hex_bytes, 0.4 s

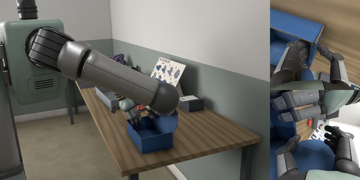R 37 468 1260, -31 28 91, -28 -94 19, 69, tips 0 -52 145, 23 35 147, 0 35 147, -23 35 147. L -26 556 1238, 39 91 -17, -36 32 87, 4, tips 0 12 142, 23 -7 142, 0 -9 146, -23 -12 149. Base. Camera 1425, -1 29 96, 100 5 0

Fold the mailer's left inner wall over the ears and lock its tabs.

83A7D33689668597CC5EB80095E85180083780080083580080083580162986F85D8278368ABFF28008008008007E780A8008008008008127EC800800800
